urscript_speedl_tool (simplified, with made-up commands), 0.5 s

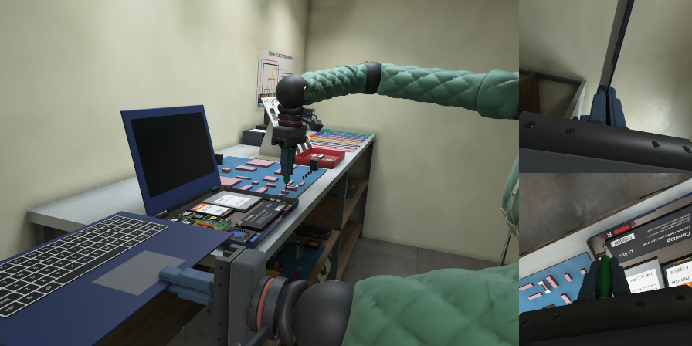R 88 235 1029, 0 100 0, -53 0 -85, 17. L -99 254 456, -93 0 37, 0 -100 0, 3. Base. Camera 343, 1 23 97, 100 -6 0

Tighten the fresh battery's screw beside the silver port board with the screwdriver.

right: speedl(in_tool([0.000, 0.002, 0.000, 0.00, 0.00, 2.01]), a=5)
right: rq_move(255)
left: speedl(in_tool([0.000, 0.000, 0.000, 0.00, 0.00, 0.00]), a=5)
left: rq_move(255)
set_base([0.000, 0.000, 0.000])
